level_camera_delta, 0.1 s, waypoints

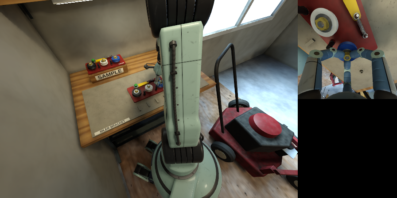R 74 517 526, 0 100 0, 56 0 83, 15, tips 0 -16 132, 13 8 133, -13 7 132. Base. Camera 574, 0 80 60, 100 0 0

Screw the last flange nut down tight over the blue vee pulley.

R499499500500558500485t500506496i491494493m509496494 B500500500
